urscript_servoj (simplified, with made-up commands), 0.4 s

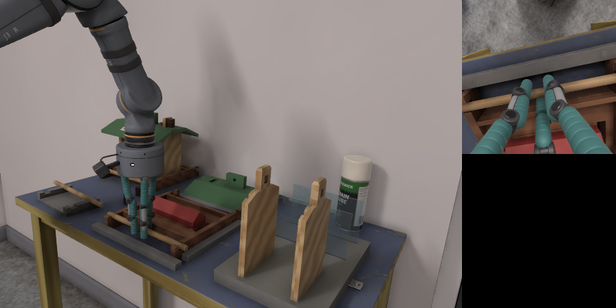R joints 49 -70 48 107 -7 30 -41, 507 16 8, 0 0 -100, -81 59 0, 20. Torso joints 847. Base. Camera 295 -697 385, 51 82 -26, 86 -51 5
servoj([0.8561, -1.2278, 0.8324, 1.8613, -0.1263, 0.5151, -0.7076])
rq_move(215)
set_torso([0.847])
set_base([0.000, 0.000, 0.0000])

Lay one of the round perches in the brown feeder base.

servoj([0.8555, -1.2264, 0.8452, 1.8573, -0.1238, 0.5049, -0.7058])
rq_move(234)
set_base([0.000, 0.000, -0.0003])
